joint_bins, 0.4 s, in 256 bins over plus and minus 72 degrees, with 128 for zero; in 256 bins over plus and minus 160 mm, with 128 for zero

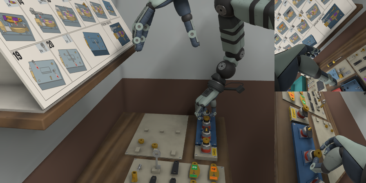R joints 114 38 -47 106 -67 4 -77, 340 -438 854, 0 0 -100, 87 48 0, 16, tips 14 19 90, 14 59 92, 5 37 62, -8 34 55. L joints 164 1 45 99 42 -30 6, 487 20 1233, 0 0 -100, -100 0 0, 81, tips 13 10 103, 18 -89 104, 3 -89 105, -11 -90 102. Torso joints 775. Base. Camera 494 501 1320, 10 -93 -34, -99 -9 -6

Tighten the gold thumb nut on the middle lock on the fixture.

126 131 130 115 125 107 115 26 128 132 128 128 124 128 128 128 129 128 128 129 128 128 128 128 128 128 128 255 128 128 128 128 128 128 128 128 128 128 128 128 128 128 128 128
